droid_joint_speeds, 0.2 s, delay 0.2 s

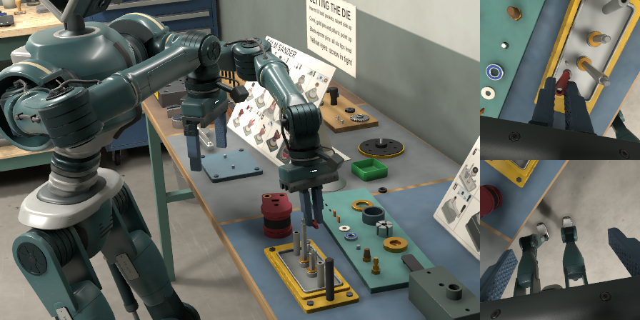R joints 106 41 -87 113 -74 97 -107, 392 -140 263, 0 0 -100, 0 -100 0, 110. L joints 90 -2 -102 53 -85 71 12, 572 -50 99, 12 -10 -99, -68 -73 -1, 13. Torso joints 443. Base. Camera 1007 -1393 832, -37 84 -39, 92 38 -6

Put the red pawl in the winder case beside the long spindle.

[0.00, 0.00, 0.00, 0.00, 0.00, 0.00, 0.00, 0.00, -0.08, -0.04, -0.03, -0.07, -0.03, -0.06, -0.02, 1.00, 0.000, 0.000, 0.000, 0.00]
